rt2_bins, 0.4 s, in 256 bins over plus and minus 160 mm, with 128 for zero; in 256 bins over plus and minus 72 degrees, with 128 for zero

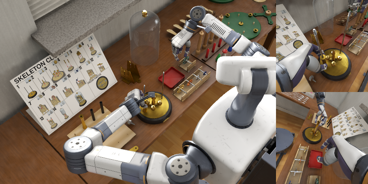R 510 -325 205, -17 5 -98, 26 97 0, 18, tips 15 24 124, 15 70 125, 7 43 74, -10 40 66, -21 39 59. L 494 -45 117, -16 -43 -89, -91 42 -4, 29, tips 15 -25 124, 24 -68 125, 6 -69 126, -10 -41 62, -22 -41 55. Base. Camera -84 528 1322, 43 -40 -81, -70 -71 -2

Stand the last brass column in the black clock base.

0 128 128 128 128 128 128 207 128 128 128 128 128 128 128 128 128 128 128 128 128 128 128 130 133 139 128 128 128 182 128 128 128 128 128 128 128 128 128 128 128 129 128 129 130 128 128 128
